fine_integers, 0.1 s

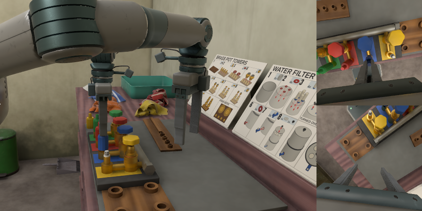R 635 -382 1018, 0 1 -100, 70 71 0, 90. L 443 -132 951, 0 0 -100, -5 -100 0, 13. Base. Camera 344 -1045 1277, 29 92 -25, 96 -29 4
63540,-38229,101832,-11947,-28995,-52,8983,44318,-13233,95138,-31393,785,16,1317,0,0,0

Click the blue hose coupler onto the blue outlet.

63531,-38233,101838,-11948,-28996,-47,8983,44256,-13230,94715,-31392,786,4,0,9,-2,-1
